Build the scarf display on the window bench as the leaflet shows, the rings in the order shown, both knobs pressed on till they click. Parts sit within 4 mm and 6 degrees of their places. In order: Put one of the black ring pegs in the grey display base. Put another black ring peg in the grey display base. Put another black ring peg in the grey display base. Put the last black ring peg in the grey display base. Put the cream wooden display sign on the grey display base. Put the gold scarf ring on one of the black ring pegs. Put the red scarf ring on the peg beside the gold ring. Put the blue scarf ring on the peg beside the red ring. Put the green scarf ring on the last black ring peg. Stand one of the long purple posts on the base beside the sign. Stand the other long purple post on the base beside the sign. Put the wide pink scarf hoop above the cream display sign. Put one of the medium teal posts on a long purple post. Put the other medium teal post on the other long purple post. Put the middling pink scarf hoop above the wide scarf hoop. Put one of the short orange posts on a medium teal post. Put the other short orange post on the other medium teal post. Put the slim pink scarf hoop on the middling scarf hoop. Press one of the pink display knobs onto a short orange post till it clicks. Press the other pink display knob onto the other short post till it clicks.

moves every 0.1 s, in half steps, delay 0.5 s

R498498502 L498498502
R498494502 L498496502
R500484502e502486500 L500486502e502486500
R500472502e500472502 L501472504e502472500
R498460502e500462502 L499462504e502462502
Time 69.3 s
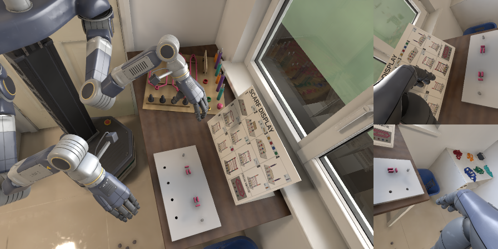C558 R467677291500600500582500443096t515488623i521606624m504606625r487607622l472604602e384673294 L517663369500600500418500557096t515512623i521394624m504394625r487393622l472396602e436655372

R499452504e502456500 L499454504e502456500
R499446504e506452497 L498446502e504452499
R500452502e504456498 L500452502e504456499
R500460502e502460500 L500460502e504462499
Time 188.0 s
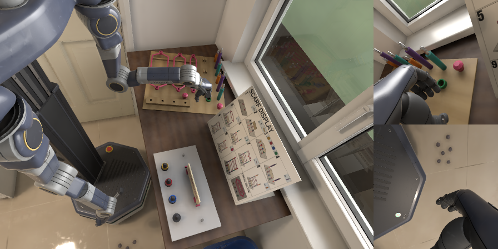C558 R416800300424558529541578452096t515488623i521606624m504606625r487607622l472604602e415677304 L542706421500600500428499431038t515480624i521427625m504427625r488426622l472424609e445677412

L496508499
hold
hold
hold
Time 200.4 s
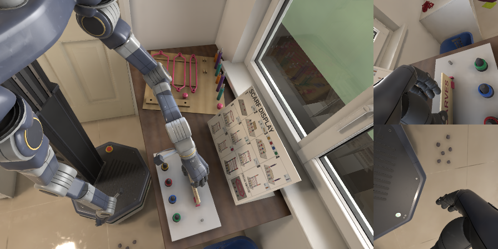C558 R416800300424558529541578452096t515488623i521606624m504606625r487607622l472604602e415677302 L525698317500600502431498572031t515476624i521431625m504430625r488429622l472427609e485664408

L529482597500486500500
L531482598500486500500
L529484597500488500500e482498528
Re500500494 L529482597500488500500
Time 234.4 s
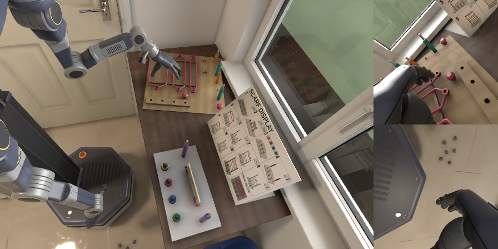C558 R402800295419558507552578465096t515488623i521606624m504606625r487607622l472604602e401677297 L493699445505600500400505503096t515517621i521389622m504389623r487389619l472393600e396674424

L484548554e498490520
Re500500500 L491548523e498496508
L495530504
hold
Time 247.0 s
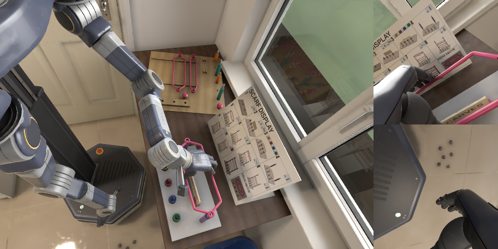C558 R415800298420558518547578458096t515488623i521606624m504606625r487607622l472604602e414677301 L530686315507600497404506473096t516511624i521395625m504397626r487397621l473402606e479651384

Lt498487503r501503501
hold
L497504503
L497512503
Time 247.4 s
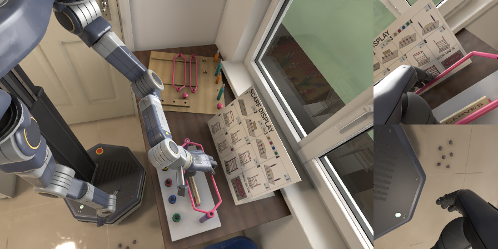C558 R415800298420558518547578458096t515488623i521606624m504606625r487607622l472604602e414677301 L530687314507600497404506473096t516511624i521395625m504397626r487397621l473402606e478652384

L497514501
L497514501502500501500
L499512502
L499512502
L497510501
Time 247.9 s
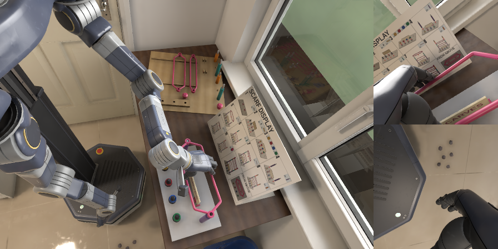C558 R415800298420558518547578458096t515488623i521606624m504606625r487607622l472604602e414677301 L530688314507600497404506473096t516511623i521395625m504397626r488397622l473402606e478652384

L497506501
hold
L499500502
hold
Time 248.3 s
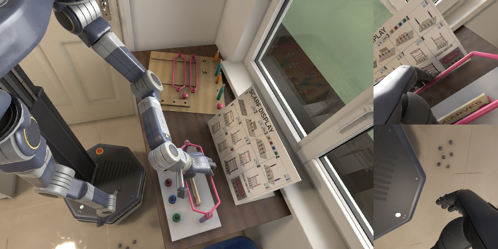C558 R415800298420558518547578458096t515488623i521606624m504606625r487607622l472604602e414677301 L530691314507600498404506473096t516511623i521395625m504397626r488396622l473402606e477652384

hold
Lt499490502i500503501m500504500r500502500
Lt500497501i500501500m500501500r500501500l500499500
Lt500501500i500499500m500499500r500499500
Lt500502499i500498499m500498500r500498500l500498499
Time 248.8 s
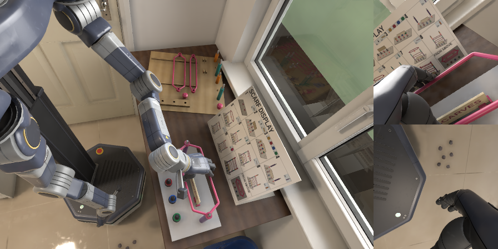C558 R415800298420558518547578458096t515488623i521606624m504606625r487607622l472604602e414677301 L530693314507600498404506473096t515511623i521395625m504397626r488396622l473402606e477653384

Lt500503498i500495498m500496499r500496500l500497499
Lt500504498i500494497m500495498r500495499l500497498
Lt500504498i500492496m500495498r500495498l500493496
Lt500501499i500495497
Li500496498
Li500497498l499496498
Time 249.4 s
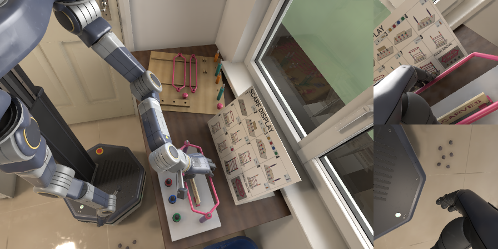C558 R415800298420558518547578458096t515488623i521606624m504606625r487607622l472604602e414677301 L530693314507600497404506473096t515515622i521395624m504394625r488394621l473400605e477653384

Li500497498
hold
Lt499500500
hold
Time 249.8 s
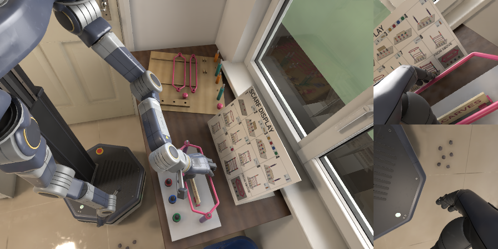C558 R415800298420558518547578458096t515488623i521606624m504606625r487607622l472604602e414677301 L530693314507600497404506473096t515518620i521392623m504390623r488389620l473394601e477653384

L497494503t500497502i500505502m500505502r500505502l500505503
L498470506t500489504i500513502m500512502r500512502l500511506
L503446514t500487503i500513501m500512501r500512502
L514440543500504500500t500489502i500510499m500512500r500511500l500511505e519494532
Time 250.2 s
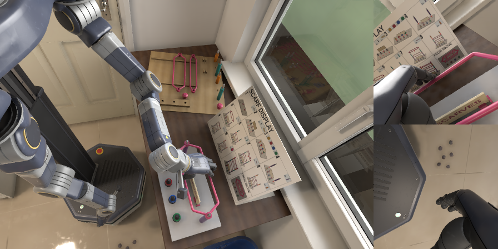C558 R415800298420558518547578458096t515488623i521606624m504606625r487607622l472604602e414677301 L530693314507600497404506473096t515517620i521394624m504390623r487389619l472393600e477653384

L522448575501506503500i500508499m500512500r500512500l500512502e518504560
L527462594501506503500t500494500i500511500m500513500r500512500l500512501e508514573
L529472600502508501500t500488500i500513500m500512500r500513500l499511500e498518575
L530476602502508501500t500488500i500512500m500512500r500512500l499511500e491516575
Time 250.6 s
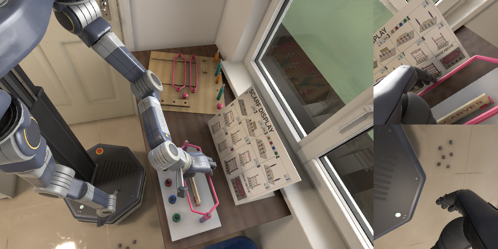C558 R415800298420558518547578458096t515488623i521606624m504606625r487607622l472604602e414677301 L530687316507600497404506473090t515508624i521406626m504400625r488400622l473404607e478652384

L530480600501508503500t500489500i500511500m500512500r500512500l500505500e489514571
L529484600501508503500t500489500i500505500m500511500r500511500l500505500e484514567
L530486602500508500500t500489500i500504500m500505500r500505500l500502500e481512564
L530490602500508500500t500490500m500503500r500503500e478510560
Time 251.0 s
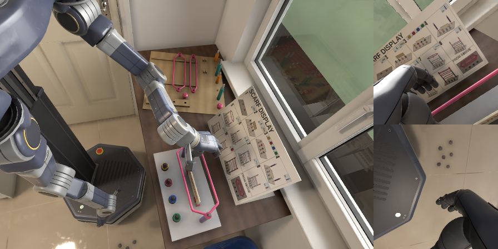C558 R415800298420558518547578458096t515488623i521606624m504606625r487607622l472604602e414677302 L535679332506600498403505477070t515500624i521417625m504414625r488413622l473418609e480653395

L530492602501508503500t500498500i500504500e479506554
L532492603501508503500t500498500i500501500e480504550
Re501500498 L532494601502508501500t500497499i500501500r500501500e479500548
L530496600502508501500t501491498i500503499m500502499e480498546
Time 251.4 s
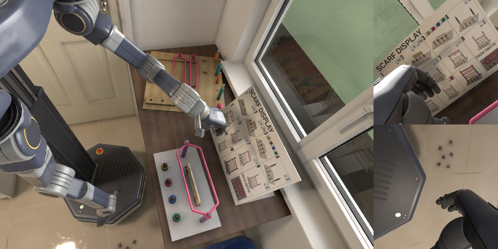C558 R415800298420558518547578458096t515488623i521606624m504606625r487607622l472604602e414677302 L542675355504600498401504484041t515485625i521429625m504428625r488428622l472427609e478657411

L530496602502508501500t500498500i500499500m500501500e482496542
L530498602500508500500e485494539
L530500602500508500500m500499501e490490539
Re500500500 L530502602502508501500
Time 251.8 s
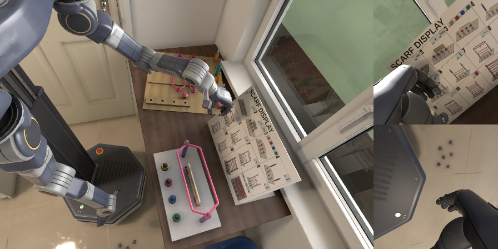C558 R415800298420558518547578458096t515488623i521606624m504606625r487607622l472604602e414677303 L550673378503600498401503490033t515479625i521431625m504430625r488429622l472427609e473659424

L530506602502508501500
L530512600500508500500
L528522595500508500500
L525540587502506501500
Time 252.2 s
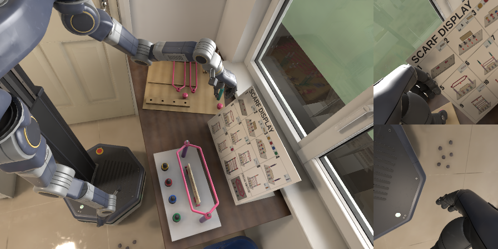C558 R415800298420558518547578458096t515488623i521606624m504606625r487607622l472604602e414677301 L557673401502600499400502497030t515476624i521431625m504431625r488430622l472427609e468658434

L521558572502506501500
L511562544
L504554517
L499532502
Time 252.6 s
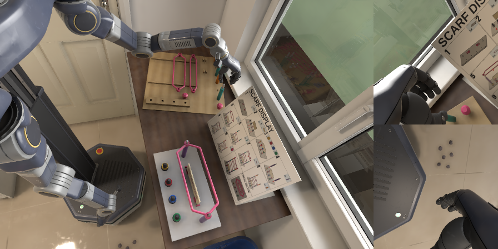C558 R415800298420558518547578458096t515488623i521606624m504606625r487607622l472604602e414677301 L564675424501600499400501503031t515476624i521431625m504430625r488430622l472427609e467655441

L497510497
hold
hold
hold
